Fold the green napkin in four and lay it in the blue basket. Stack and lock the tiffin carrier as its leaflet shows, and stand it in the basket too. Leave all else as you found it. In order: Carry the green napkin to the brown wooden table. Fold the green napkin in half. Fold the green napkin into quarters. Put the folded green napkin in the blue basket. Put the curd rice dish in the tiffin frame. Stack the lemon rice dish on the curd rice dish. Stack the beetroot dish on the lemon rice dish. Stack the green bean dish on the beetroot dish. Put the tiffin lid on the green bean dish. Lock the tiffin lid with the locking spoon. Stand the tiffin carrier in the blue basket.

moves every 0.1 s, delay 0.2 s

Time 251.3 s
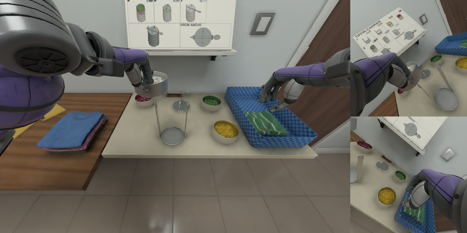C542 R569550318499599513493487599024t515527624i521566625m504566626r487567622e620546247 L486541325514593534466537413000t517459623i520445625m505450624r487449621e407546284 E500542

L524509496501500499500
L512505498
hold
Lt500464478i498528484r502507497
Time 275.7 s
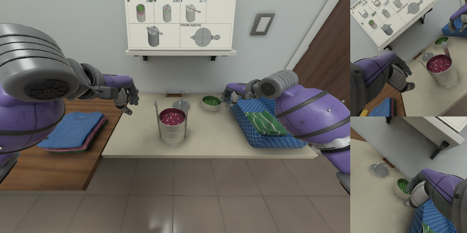C542 R560583367492597525473474593021t515529625i521564625m504565625r487565622e600566268 L461554322503598520483520404023t515473625i521434625m504434625r488433621e397556271 E500542

R496522532503497500500 L450493495497495501500
R497515523502498500500 L451494494497496501500
R498507511502499500500 L463495494497497500500
L474496495498498500500
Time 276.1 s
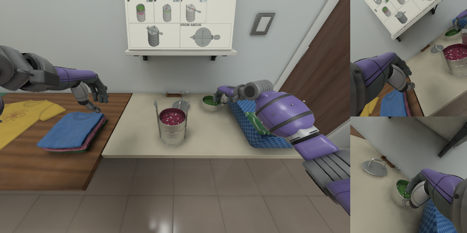C542 R558593381490596528468470590021t515529625i521564625m504565625r487565622e591568276 L439551320502599516489516402023t515473625i521434625m504434625r488433621e384551255 E500542

L488498498
L496500500
hold
hold
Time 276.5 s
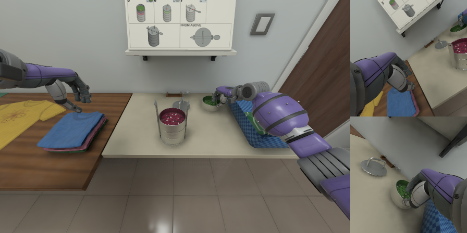C542 R558593382490595529468469590021t515529625i521564625m504565625r487565622e590568276 L432550319502599514491514401023t515473625i521434625m504434625r488433621e381548249 E500542

hold
R500507500
R500513501t500503500i500497500m500497500r500497500
R499516501t500505500i500495500m500495500r500495500e499503499 L500500500
R499515501t500506500i500495500m500495500r500495500
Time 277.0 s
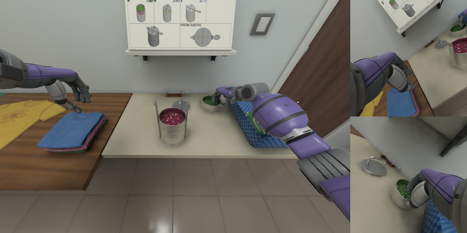C542 R558596382490595529468469590020t515529625i521564625m504565625r487565622e590569276 L432550319501599514491514401023t515473625i521434625m504434625r488433621e381548249 E500542

R500509500500500501500t500505500i500495500m500495500r500495500
Rt500505500i500495500m500495500r500495500
Rt500505500i500494500m500495500r500495500
Rt500500499i500494500m500495500r500494500
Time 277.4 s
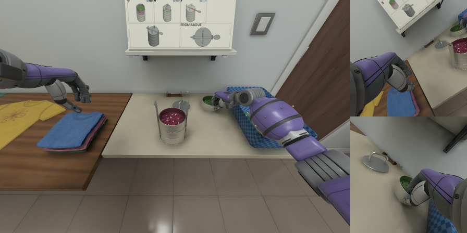C542 R558600382489595529468469590008t515535625i521558626m504558625r487558622e589570275 L432550319501599514491514401023t515473625i521434625m504434625r488433621e381548249 E500542

Ri500494500m500495500r500494500
Rt500508497i500496498m500498499r500498499
Rt502521493i499490495m501497497r501496498
Rt503532487i499486492m501494496r501495498
